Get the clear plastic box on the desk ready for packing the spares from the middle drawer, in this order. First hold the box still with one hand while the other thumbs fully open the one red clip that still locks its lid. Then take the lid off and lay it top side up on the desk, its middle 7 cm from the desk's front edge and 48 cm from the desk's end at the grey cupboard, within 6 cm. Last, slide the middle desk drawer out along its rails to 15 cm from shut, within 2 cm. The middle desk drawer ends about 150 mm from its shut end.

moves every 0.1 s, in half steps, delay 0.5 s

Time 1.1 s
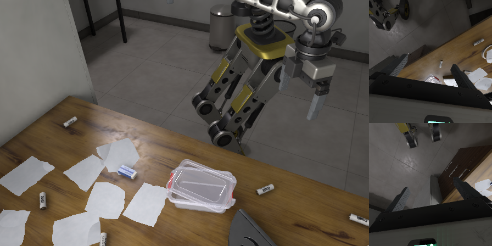C542 R483586501500600500531500405110e469536572 L567612388500600500531500405110e512547434

hold
R500504500 L500504500
R500514500e500514500 L500514500e500514500
R500530500e500530500 L500530500e500530500
R500542500e500540500 L500542500e500540500
R500550500e497546501 L500550500e499546497
R500546500e497544501 L500546500e498544499
R500540500e500540500 L500540500e500540500
R500540500e500540500 L500540500e500540500
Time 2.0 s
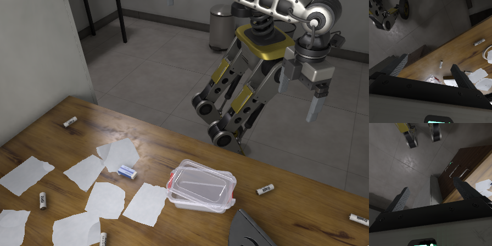C542 R483591501500600500531500405110e469539572 L567617388500600500531500405110e511551433

R500542500e500540500 L500542500e500540500
R500540500e500540500 L500540500e500538500
R500538500e500540500 L500538500e500538500
R500538500e500538500 L500538500e500540500
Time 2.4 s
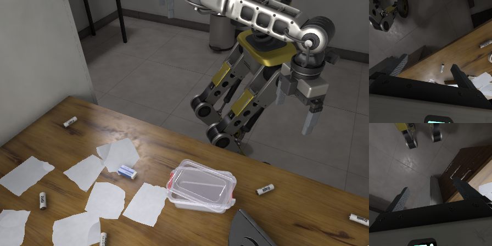C542 R483601501500600500531500405110e468549572 L567627388500600500531500405110e511560433

R500538500e500538500 L500538500e500538500
R500536500e502538501 L500536500e500536500
R500528500e504536500 L500528500e501534503
R500516500e504522500 L500514500e501524503
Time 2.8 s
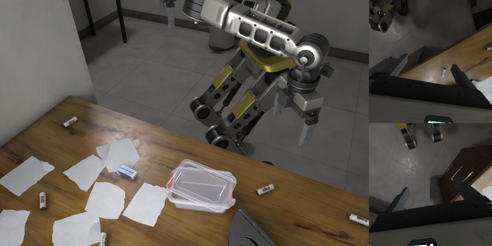C542 R483610501500600500531500405110e468558572 L567636388500600500531500405110e511569433

R500504500
L500500500
hold
hold
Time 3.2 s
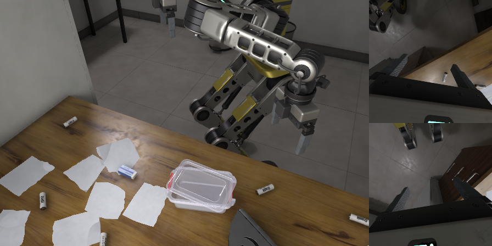C542 R483616501500600500531500405110e469566572 L567642388500600500531500405110e512577433

L498502499498500499495
L492502498491502500500
L482500496485506499492
L472500493476508499500
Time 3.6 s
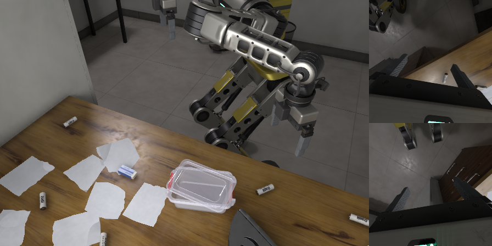C542 R483617501500600500531500405110e469567572 L567643388500600500531500405110e512578434

L466502492470510498491
L464500491468510497500
L462500490468510497492
L462500490468512497500
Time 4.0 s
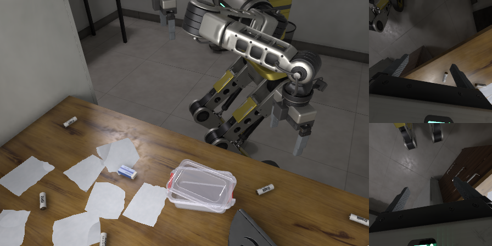C542 R483617501500600500531500405110e469567572 L565643388500600494529494404097e509578437

L463498493466512496492
L463498493467510499500
L463498493467510499491
L463498493468510497500
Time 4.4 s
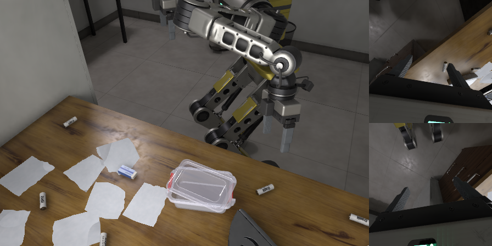C542 R483617501500600500531500405110e469567572 L557643386501595470522471407080e503579448

L465496494470510498500
L478498496480506499500e486556533
Le487576512
Le495578497
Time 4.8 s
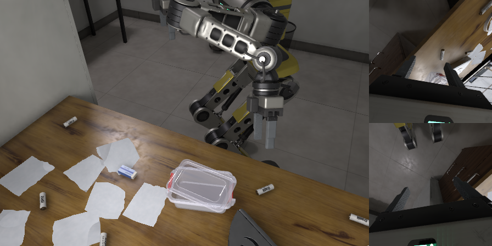C542 R483617501500600500531500405110e469567572 L549643384499585447513448416063e497584461

Le498582495
Le504584491
Le510580489
Le515580487
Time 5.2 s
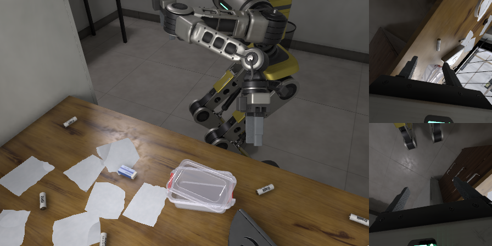C542 R483617501500600500531500405110e469566572 L544642383498576435509435424063e494597469

Le521582486
Le526578484
Le531578482
Le535574479
